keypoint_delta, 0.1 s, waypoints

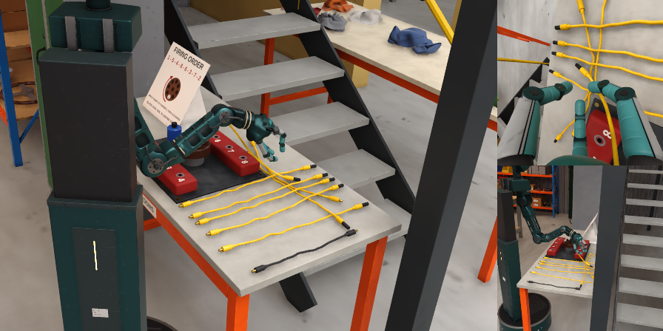R 148 971 1791, 55 82 14, -80 57 -20, 30, tips 0 -23 153, 20 12 153, -20 12 153. Base. Camera 1952, 3 50 87, 100 -6 0

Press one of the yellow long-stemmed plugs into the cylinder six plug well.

R500501499496503500503497502t500501500i500500500m501499500 B500500500
